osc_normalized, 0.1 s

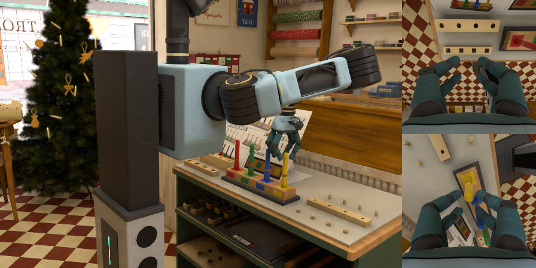R 406 -91 159, -1 0 -100, -95 32 0, 24, tips 19 -21 131, 19 20 131, -19 20 131, -19 -20 131. L 371 282 195, 0 -1 -100, 0 -100 1, 30, tips 18 23 131, 19 -23 131, -19 -23 131, -19 23 131. Base. Camera -482 -801 481, 59 77 -23, 79 -61 1

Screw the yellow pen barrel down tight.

[-0.025, -0.009, 0.001, 0.002, -0.001, 0.349, 0.56, 0.000, 0.000, 0.000, 0.000, 0.000, 0.000, 0.000, 0.000, 0.000, 0.000, 0.000, 0.000, 0.000, 0.000, 0.000, 0.000, 0.000, 0.000, 0.46, 0.000, 0.000, 0.000, 0.000, 0.000, 0.000, 0.000, 0.000, 0.000, 0.000, 0.000, 0.000, 0.000, 0.000, 0.000]
